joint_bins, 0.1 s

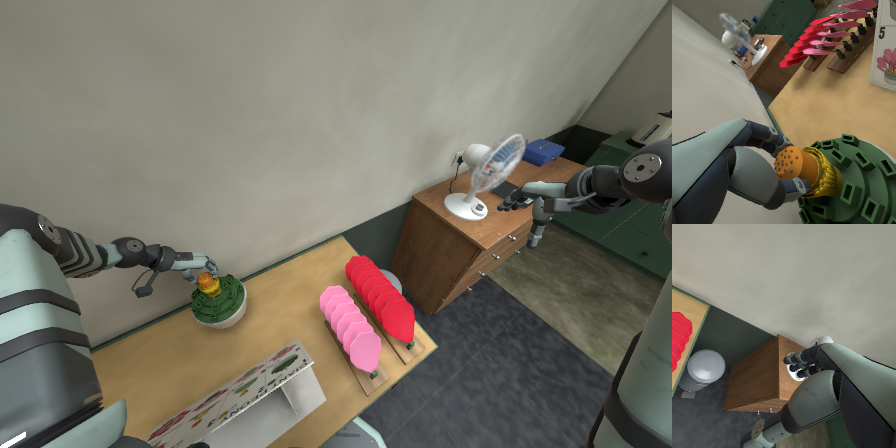R joints 161 -16 -56 114 -55 -20 -5, 456 -328 521, 0 0 -100, 100 0 0, 81, tips 13 -10 103, 18 89 104, 3 90 105, -11 90 102. L joints 124 34 -29 84 -52 -28 -70, 481 403 242, -1 -1 -100, -57 82 0, 28, tips 13 -18 104, 22 -58 106, 6 -57 106, -8 -36 47. Torso joints 839. Base. Camera 142 10 824, 70 2 -71, 3 -100 0

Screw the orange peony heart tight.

128 128 128 128 128 128 128 255 128 128 128 128 128 128 128 128 128 128 128 128 129 125 125 134 126 128 121 41 128 128 128 128 128 128 128 128 128 128 128 128 128 128 128 128
